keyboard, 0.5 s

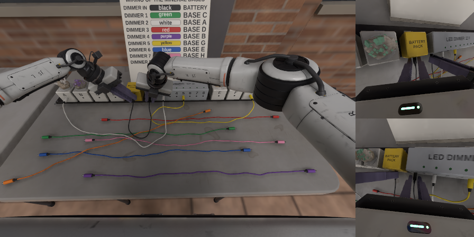R -129 459 463, -31 88 36, 95 32 2, 19. L -215 458 470, 46 86 22, 88 -48 2, 19. Base. Head 0 53. Camera 510, 0 79 61, 100 0 0

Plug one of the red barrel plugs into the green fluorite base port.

R> d8 r37 s25 k1 e7 z10 L> a10 r25 s15 k2 q8 j2 z7
